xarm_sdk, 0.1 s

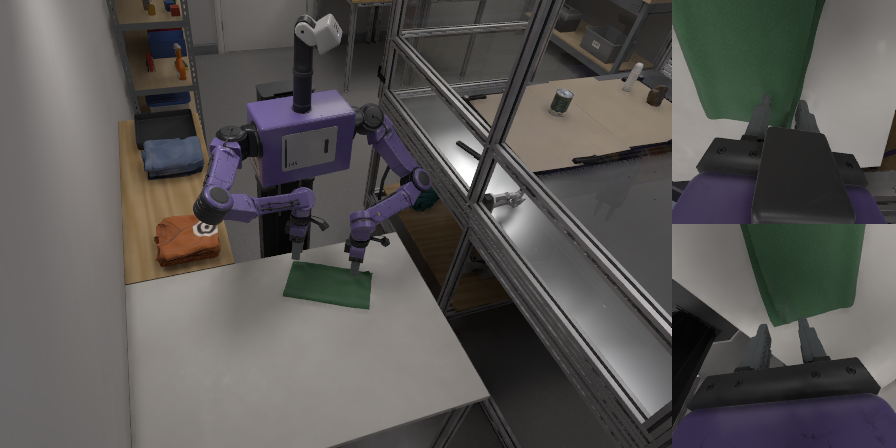R 305 -105 58, 23 -15 -96, 81 -52 27, 40. L 425 67 37, 7 -4 -100, -82 56 -8, 37. Base. Camera 1357 -528 1329, -63 34 -70, 41 91 7
right.set_servo_cartesian([305.1, -104.9, 58.0, 164.0, -0.1, 57.2])
right.set_gripper_position(361)
left.set_servo_cartesian([425.0, 66.5, 37.2, -175.4, 0.0, -124.4])
left.set_gripper_position(335)
base.move(0.0, 0.0, 0.0)

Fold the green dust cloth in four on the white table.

left.set_servo_cartesian([427.5, 62.9, 25.6, -179.0, -0.1, -124.8])
base.move(0.1, 0.0, 0.0)
